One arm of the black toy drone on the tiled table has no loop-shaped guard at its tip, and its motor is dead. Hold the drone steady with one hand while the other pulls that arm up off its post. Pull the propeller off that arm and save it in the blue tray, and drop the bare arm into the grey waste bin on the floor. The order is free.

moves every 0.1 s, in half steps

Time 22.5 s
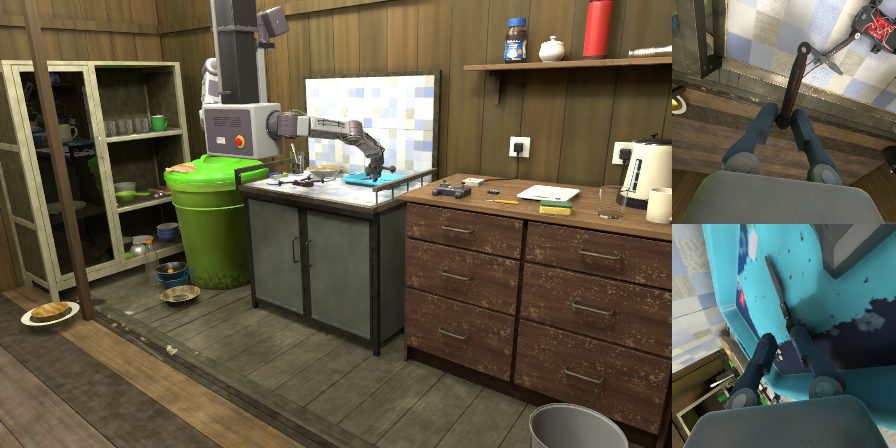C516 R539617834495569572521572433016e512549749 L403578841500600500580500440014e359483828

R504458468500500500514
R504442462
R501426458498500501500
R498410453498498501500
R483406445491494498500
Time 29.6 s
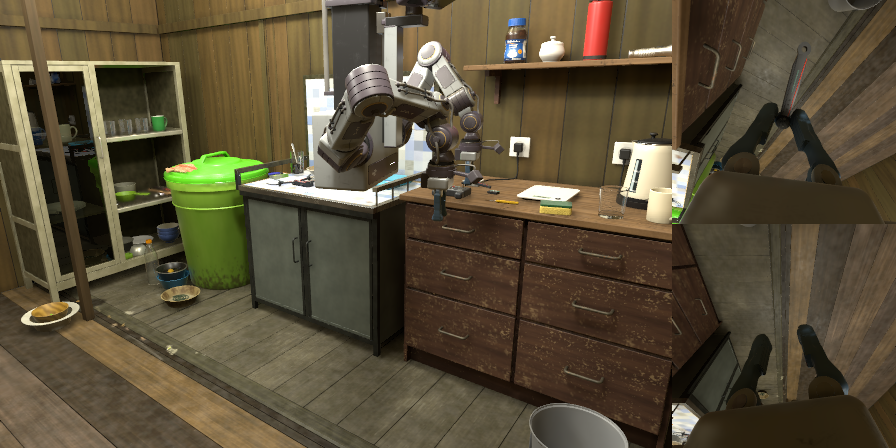C516 R554579530500600501458500409030e510503500 L597578623500600500458500409014e576483664

B535489462
B546485450
B553482441
B559480435
B561479432
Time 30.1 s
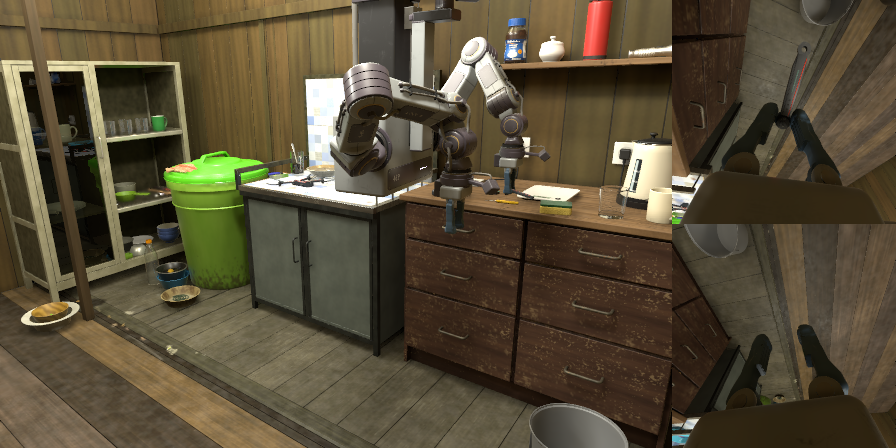C516 R557579501500600500440500420030e508503484 L619578583500600500440500420014e603483633

B560479433
B556481438
B550483445
B541486454
B529490466
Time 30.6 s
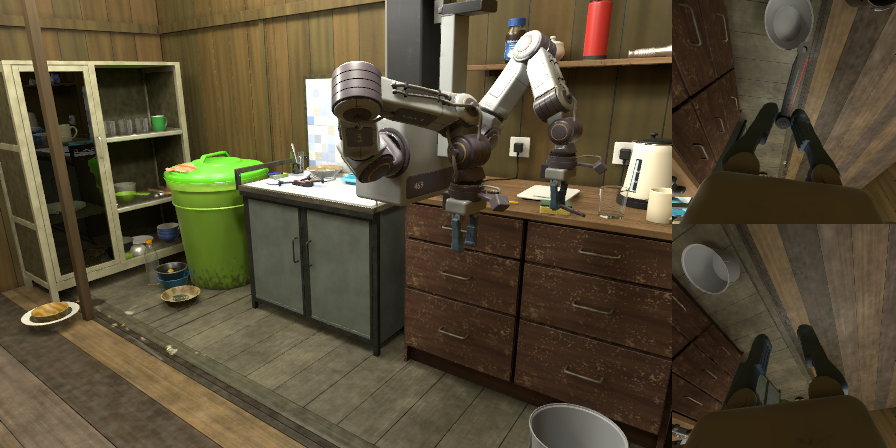C516 R553578473500600500425500434030e502503465 L631578540500600500424500435014e627483590

B517495481
hold
hold
hold
hold
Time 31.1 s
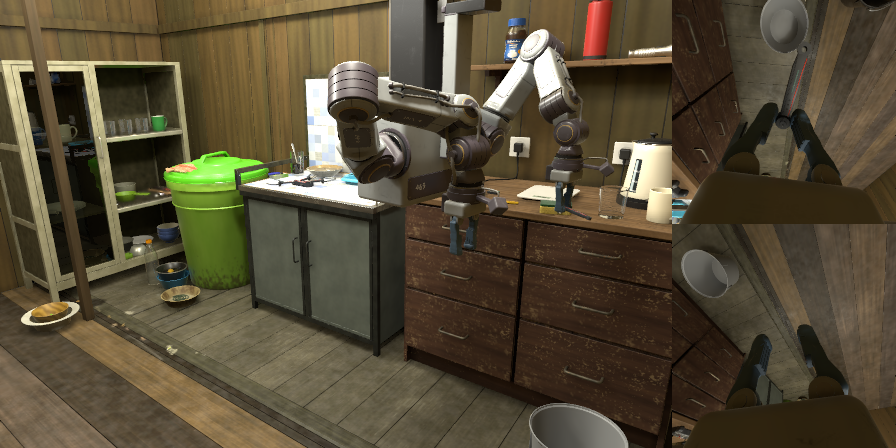C516 R552579471500600500424500436030e500503463 L631578537500600500423500436014e629483583

hold
hold
hold
R500502500 L500502500
R500510500e500510500 L500510500e500510500
R500522500e500522500 L500522500e500522500
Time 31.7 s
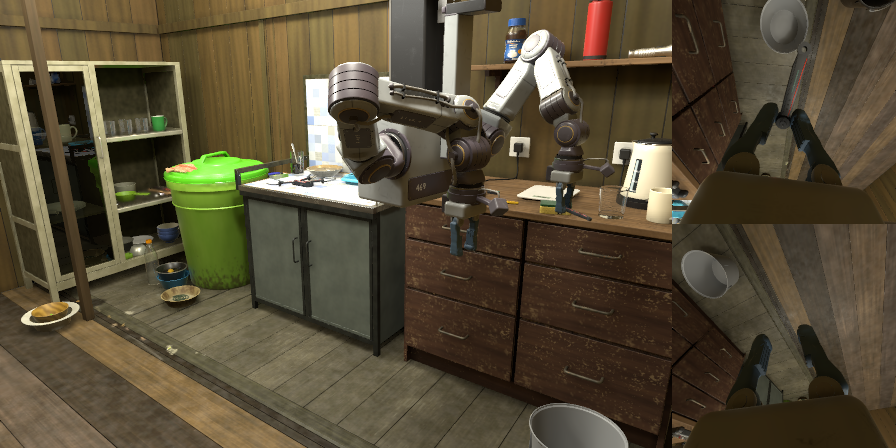C516 R553579471500600500424500436030e500504463 L631579536500600500423500436014e629484583

R500538500e500538500 L500538500e500538500
R500552500e502548499 L500550500e501548498
R500564500e503556497 L500564500e504556493
R500562500e501558498 L500562500e503556495
R500556500e499556498 L500558500e501556498
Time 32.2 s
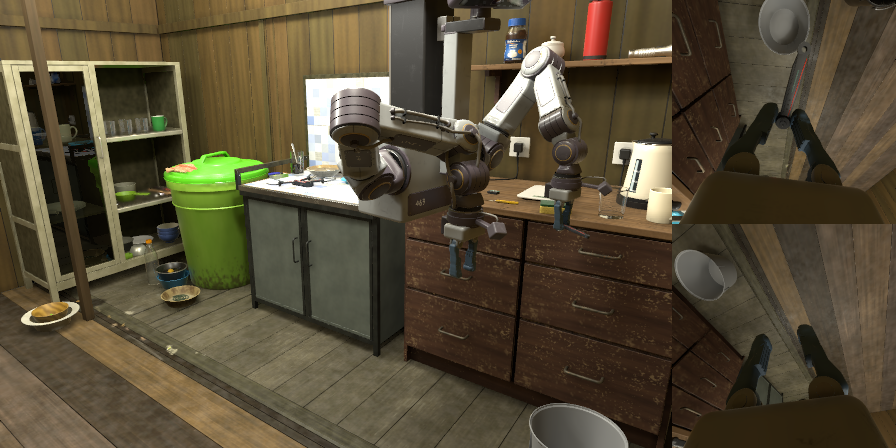C516 R553591471500600500424500436030e501513462 L631591536500600500423500436014e630493582

R500552500e500554500 L500552500e501554502
R500552500e500554500 L500552500e501554502
R500554500e500554500 L500554500e500554500
R500554500e500554500 L500554500e500554500
R500552500e500552500 L500552500e498552501
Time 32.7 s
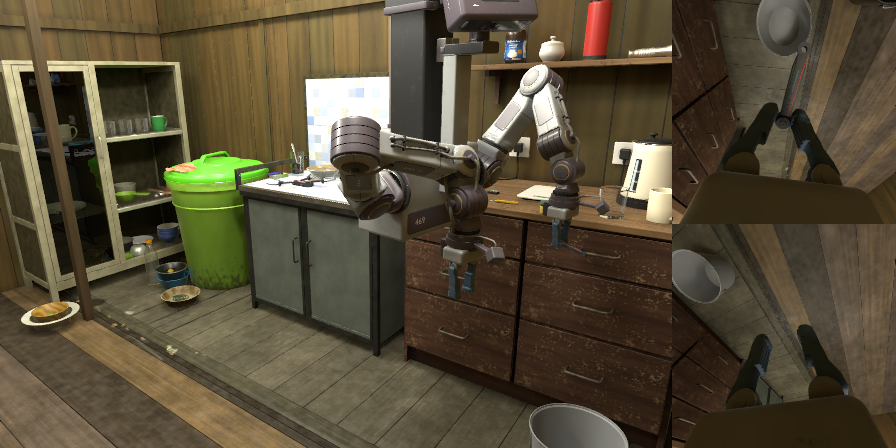C516 R553602471500600500423500436030e501525462 L631602536500600500423500436014e630505582

R500554500e500552500 L500554500e500552500
R500552500e500552500 L500552500e499552502
R500552500e500554500 L500552500e501554502
R500552500e500554500 L500552500e501554502
R500550500e498552501 L500550500e499552502
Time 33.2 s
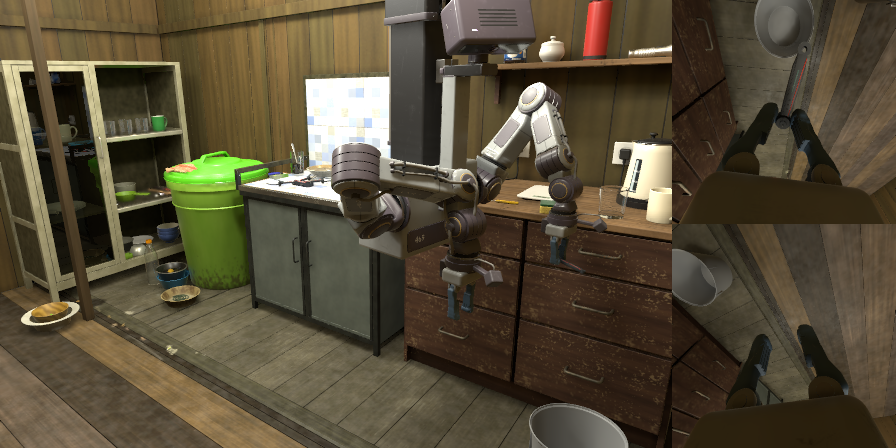C516 R553614471500600500424500436030e501536462 L631613536500600500423500436014e630516582

R500544500e497548503 L500544500e495550505
R500530500e497538503 L500530500e494538508
hold
R500506500
hold
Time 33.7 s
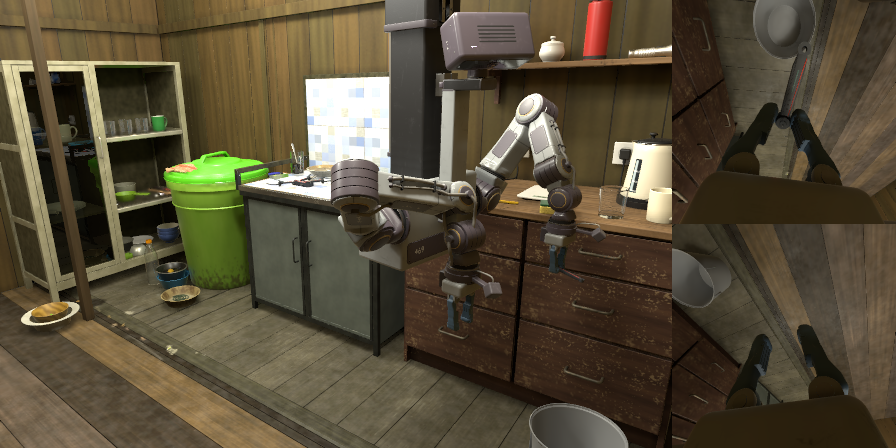C516 R553618471500600500424500436030e500543463 L631618536500600500423500436014e629523583

L500502500
hold
hold
L504530499498500499500
L507564496497500497500
L513600494495500495500
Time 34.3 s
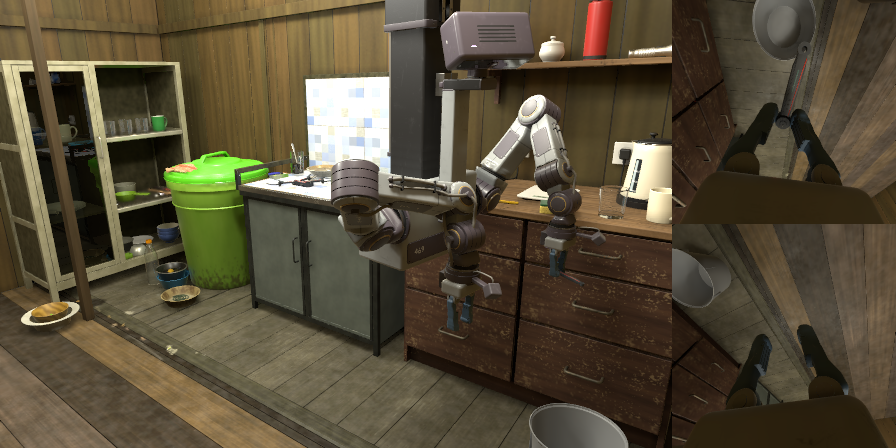C516 R552619471500600500423500436030e500543463 L632622536500600499423500436014e631525580

L514622492492500494500
L516636491490500492500
L516640491490500492500
R500500500 L518642491490500492500
L519642493490500492500
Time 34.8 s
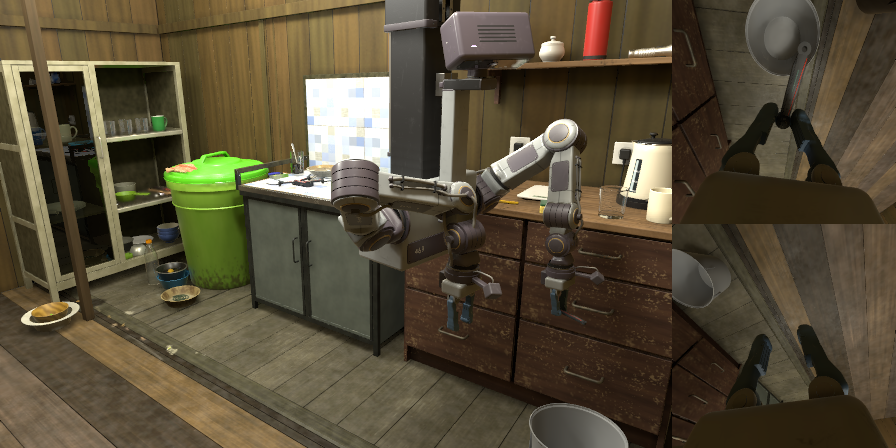C516 R552618471500600500424500436030e500543463 L635650534504600494423499436014e642541562

L519642493491500490500
L519642493491500490500
L517642493489500490500
L517642493490500492500e517636471
L517642493490502492500e509638481
